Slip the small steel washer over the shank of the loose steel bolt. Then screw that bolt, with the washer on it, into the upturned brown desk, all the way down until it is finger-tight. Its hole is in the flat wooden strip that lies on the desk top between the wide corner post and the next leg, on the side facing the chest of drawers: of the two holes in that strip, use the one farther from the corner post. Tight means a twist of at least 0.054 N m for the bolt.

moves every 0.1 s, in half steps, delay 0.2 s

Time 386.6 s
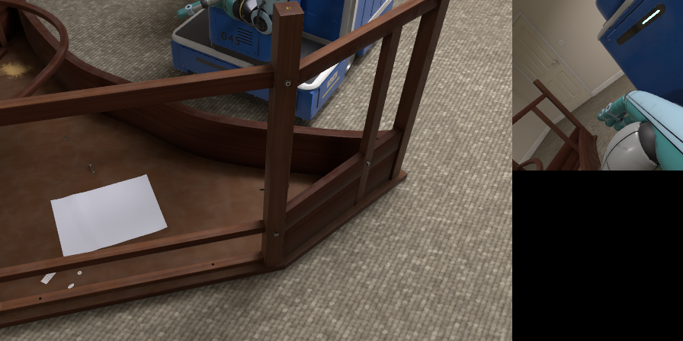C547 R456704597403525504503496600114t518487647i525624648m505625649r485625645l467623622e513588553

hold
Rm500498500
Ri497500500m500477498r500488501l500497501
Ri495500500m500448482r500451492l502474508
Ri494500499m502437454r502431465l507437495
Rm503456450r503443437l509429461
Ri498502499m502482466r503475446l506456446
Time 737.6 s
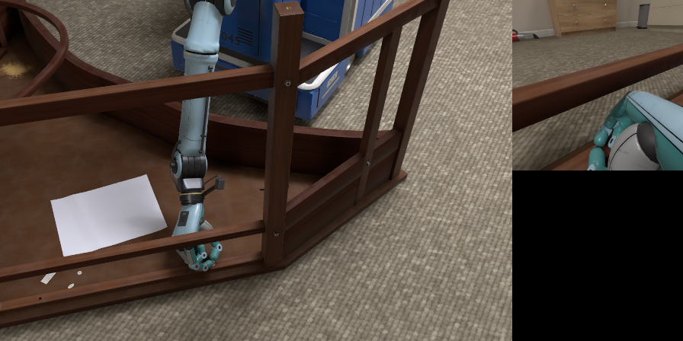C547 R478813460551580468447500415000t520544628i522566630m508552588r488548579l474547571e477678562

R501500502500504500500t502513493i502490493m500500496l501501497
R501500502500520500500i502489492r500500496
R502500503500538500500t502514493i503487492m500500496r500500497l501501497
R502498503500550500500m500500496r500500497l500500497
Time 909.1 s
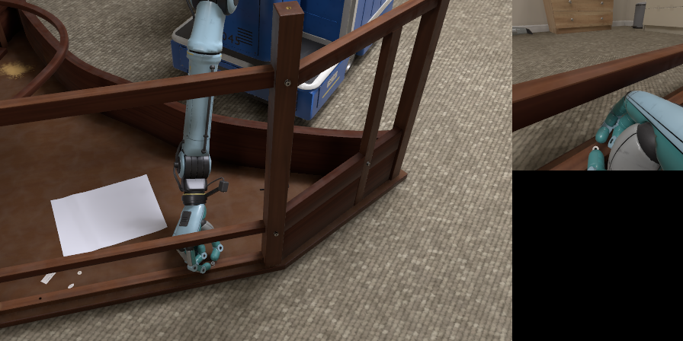C547 R478814460547583469445500417003t521541628i521572630m508551588r488548578l474546571e479676560

Rt500504500
R500500500500502500500t500504500i500496500
R500500500t500499500i500496500
Ri500496500
Ri500496500
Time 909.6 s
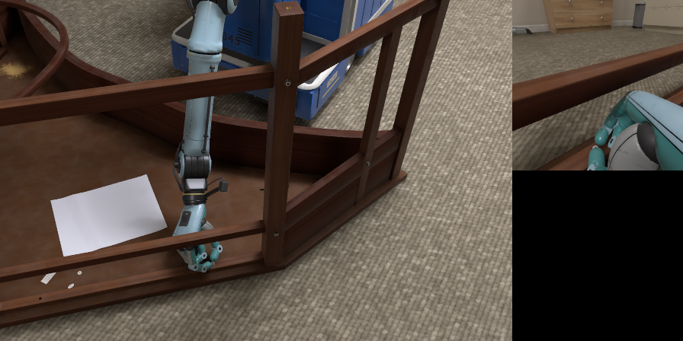C547 R478814460547583469444500417000t521544629i522568630m508551588r488548578l474546571e479676560

R500500500500504500500t500501499i500500499
R501500502500518500500t501505498i501498498m500500499r500500499l501500499
R502500503500532500500t501506498i501497498m500500497r500500498l501501498e538508526
R504498502500544500500i501496498m500500496r500500496l501501497e549502520
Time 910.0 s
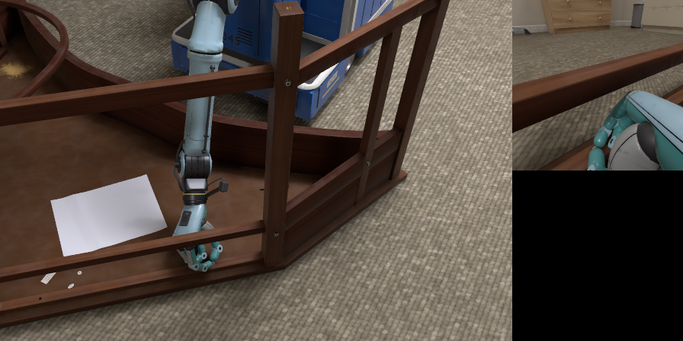C547 R478814460546583468443500418000t521543628i522565630m508551588r488548578l474546571e479676560

R504498502500550500500t501506497i501495497m500500496l500500497e551492500
R504500502500552500500t501506497i501494497m500500497r500500497l500500497e551484480
R504500502501552502500t502507497i501493497m500500497r500501497
R506500501501558502500t502508496i501493496m500501497l500501498
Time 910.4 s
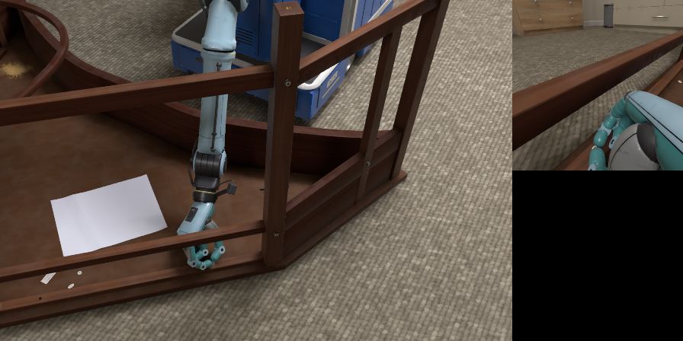C547 R478814460538582458425501434000t520544628i523566630m508552583r488548574l475547567e485677563

R506500501501562502500
R506500501501566502500t502510495i501492495m500501498r500501498l500501498
R506500501501564502500
R506500501502550503500t503511495i502491495m500500498r500501498
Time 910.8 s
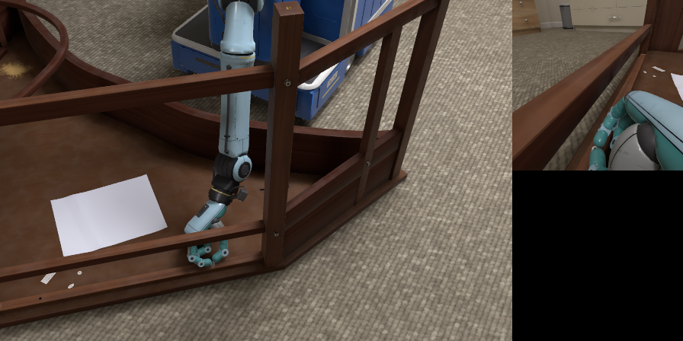C547 R478814460522582448407501463000t519543628i523565630m508553580r488549572l474548565e494674558

hold
R502500499501512502500t504512494i502490494m500500498r500501498l501501498
hold
Rt503513494i501489493m500501498r500501498l500501498
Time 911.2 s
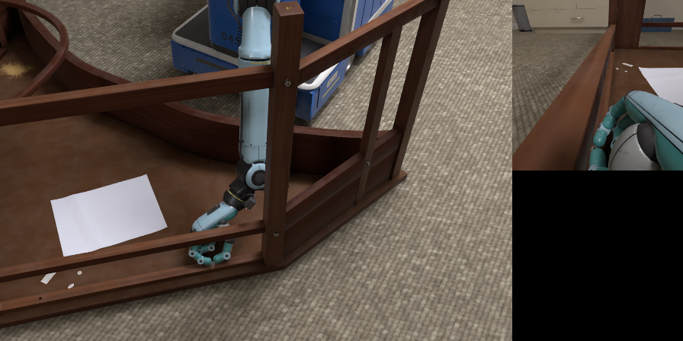C547 R478815461507583445401500488000t520544628i523565630m508553578r488550570l474548563e503675553

hold
Rt503509496i501492496m500500499
Rt501502499i501498499m500499501r500500501l501500501
Rt500499500i501500500
Ri500501500
R499498496500492500500t500498500i500502500
R496498495500470500500t500498500i500502500e471496518
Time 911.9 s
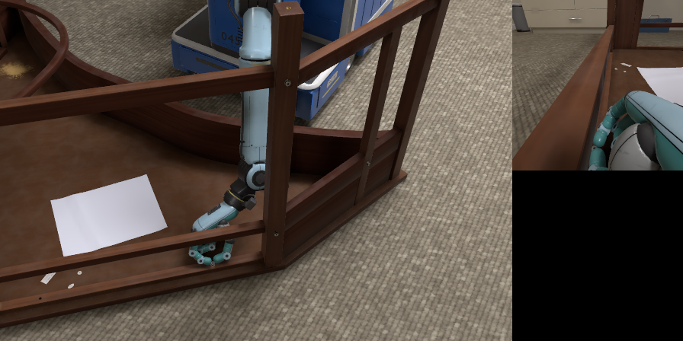C547 R478815461506583444401500489000t519543628i523565630m508553577r488551569l475550562e503675553

R495498497500448500500t500497500i499505500m500499504r500498503l500498503
R494500499500436500500t501498500m500500507r500498504
R496500501500438500500t501500500m500500507r500499503l500499502
R497500500500442497500i499501500m499500506r500497504l501498504
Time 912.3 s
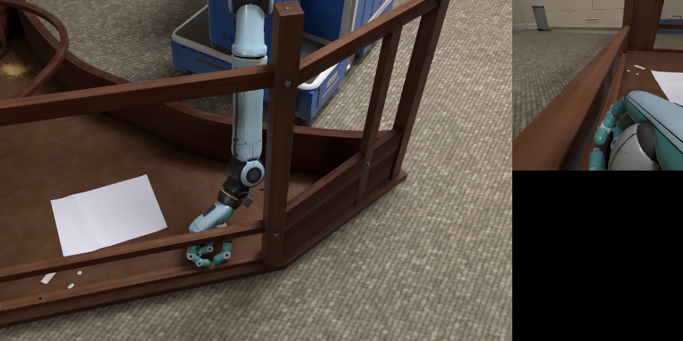C547 R478814460516583447404500471002t519540628i523569630m508552579r489550570l474548564e500675555

R496500498500446497500m499500504r500498504
R496500498499448498500r500498504l501498503
R494500499500450500500m500500502r500500502l500500502e450514517
R494500499500450500500r500501502e447500491
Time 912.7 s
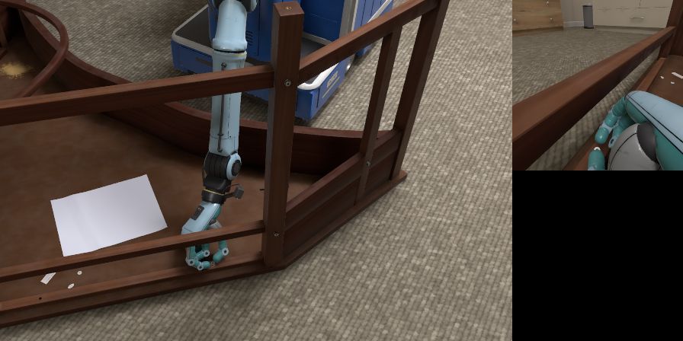C547 R478814460533583455419500441003t520541628i522571630m507552587r489547576l475546568e491676562

R496500498499452498500l500501501e444490468
R498500501500462497500l500501501
R500500503500476497500
Rl500500501
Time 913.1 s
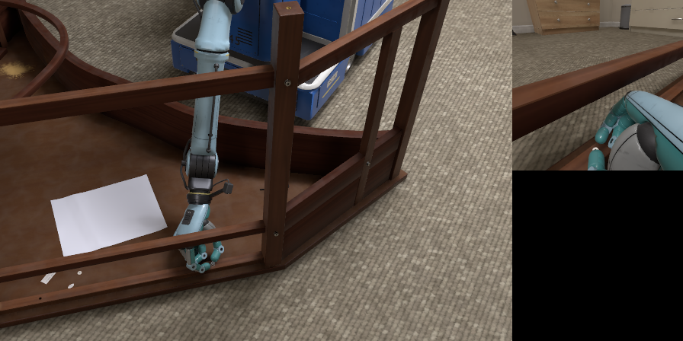C547 R478814460543583466439499421003t520541628i522571630m507552588r489548578l475546570e482677563

hold
hold
hold
Rt500502500i500497500
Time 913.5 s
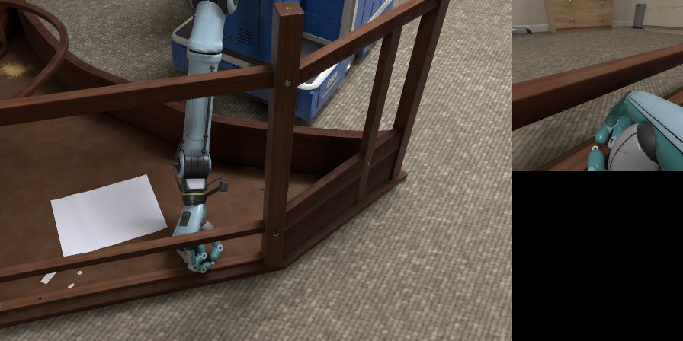C547 R478814460547583469445500417003t520541628i522571630m507552588r489548578l475546571e479677560

Rt500505500i500494500
R502500499500502500500
Rt500504500i501494499
Rt500499499i500499499
Rt501503498i501496498m500500499l500500499
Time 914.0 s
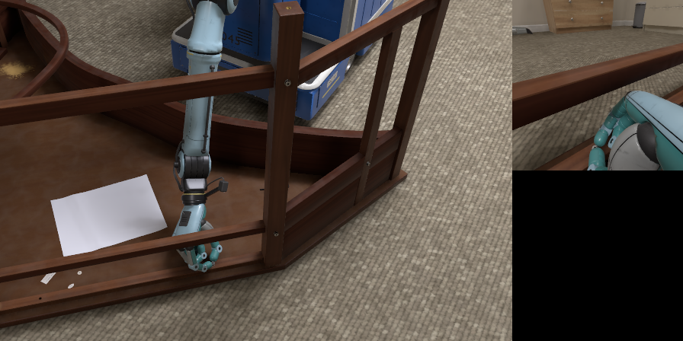C547 R478815460547583469444500417000t520544628i522566630m507552588r489548578l475546571e479677560

R500500500t502508495i502492495m500500496r499500497l501500497
R500500500500504500500t502512493i502489493
R500500500500518500500t502510495i502490495m500500496r500500496l501501497
R501500502500534500500t501506497i501494497m500500496r500500497l501501497e537506524
R502498503500546500500m500500496r500500497l501501497e548502518
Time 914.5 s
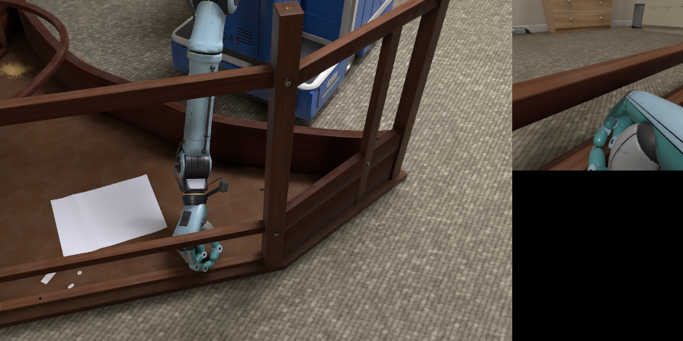C547 R478815460546583469444500417000t520544628i522565630m507552585r488548576l475546568e479677560

R505498503500550500500t501508496i500494496m500500496r500501497l500500497e551492500
R505500503500550500500t502509495i501492495m500500496r500501497l500500497e551484480
R505500503501552502500t503511494i502491494r500501497
R504500502501558502500t503512494i502490494m500501497r500501497l500501498
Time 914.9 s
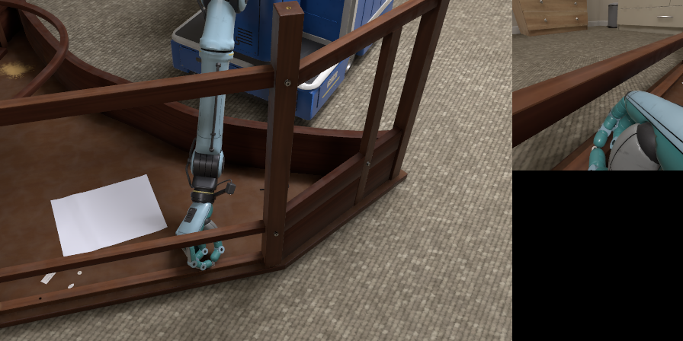C547 R478814460539583459427500432000t519543628i522565630m507552580r488548572l475548565e485677563

R506500501501562502500i502489493l500501498
R506500501501564502500m500501498r499501498
R507500499501564502500r499501498l500501499
R507500499501550502500
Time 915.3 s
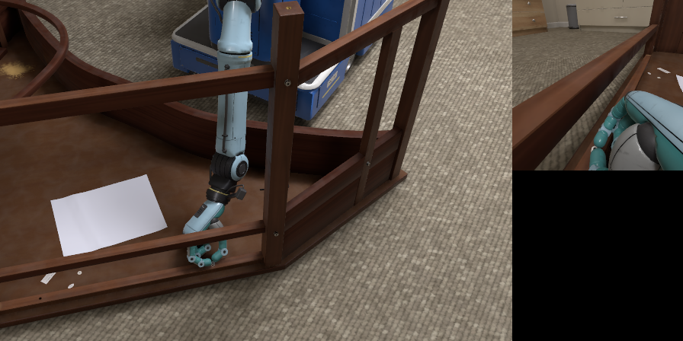C547 R478814461524582449409501458000t519543628i522565630m508553576r489549568l474548562e494674558

R504500499503530500500t504511495i502491494r500502499
R503502500503512500500t502506498i502493497
Rr500501500
Rt501507497i501492496
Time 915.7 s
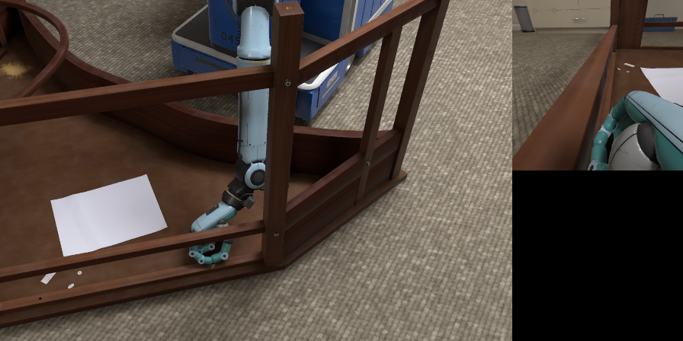C547 R478814460508582444401501487000t520549625i523561628m508553575r488550567l474549561e503675554

Rt501509496i500492495
Rt501508497i500492496
Rt501503499i500497498m500499504r500499502l501499502
Rt501496501i498504500m500499510r500497507l501499504
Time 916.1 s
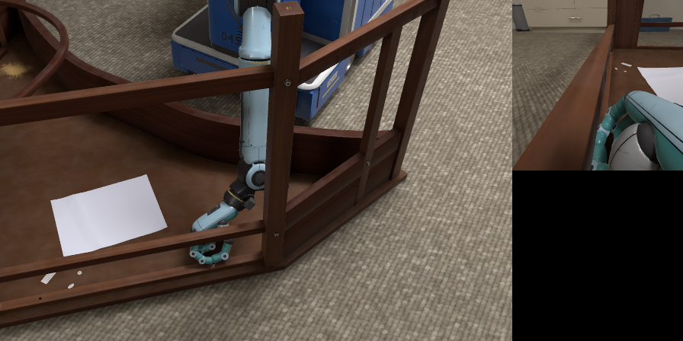C547 R478814460507583445401501489000t520549625i524561628m508553575r488551567l474549561e503675553

Rt500492502i497509501m500500510r500498506l501498509
R499502498500492500500i498509502m500500508r500498508
R498500497500470500500t500493503m500499504l500499505e472500520
R495500494500448500500t500494503m500500502
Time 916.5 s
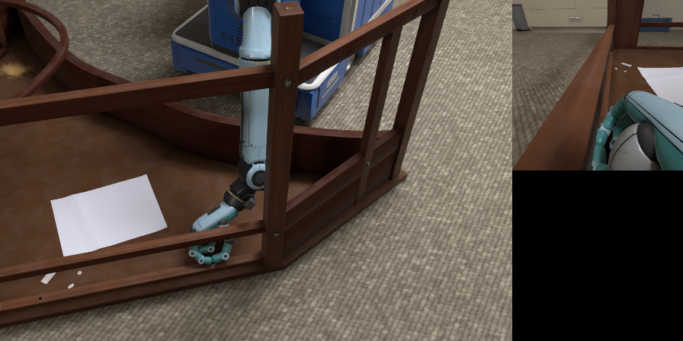C547 R478814461507583445401501489000t521547625i523565628m508552584r488548573l475548566e503675553

R495500497500436500500m500500501r500500502
R495502497500438500500t501495504
R496502498499442498500
R497500500499446498500t500501500
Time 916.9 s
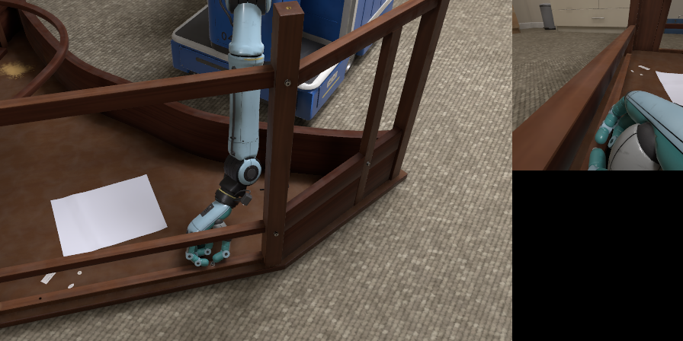C547 R477814460519583448406500466002t520541627i522571630m508552588r488547578l474547571e497674557

R496498498499448498500e450520537
R496500498499450498500e450512514
R496500498499450498500t500501499e446500490
R497502500500452500500t500501499e445492472
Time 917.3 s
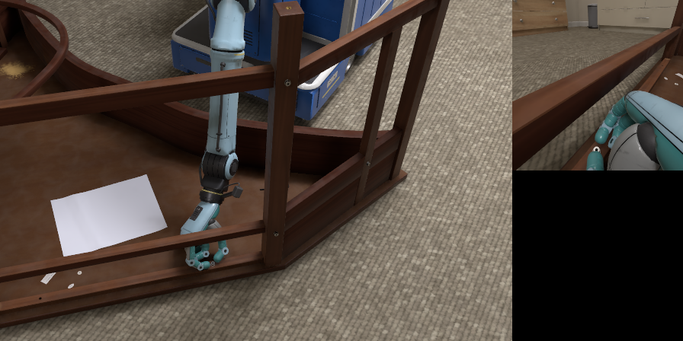C547 R478814460534583456421500438004t521539629i522571630m508552588r488547579l474547571e489677564

R497500500502460499500
hold
hold
hold
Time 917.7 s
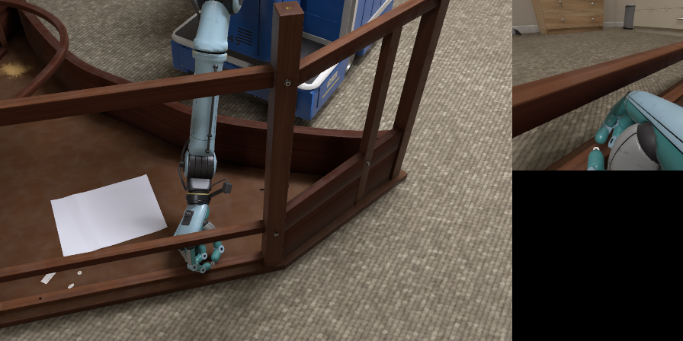C547 R478815460544583467441499419003t521541628i522571630m508552588r488547579l474547571e480677561

hold
Ri500499500
R501500502t500503500i500496500
Rt500504500i500495500
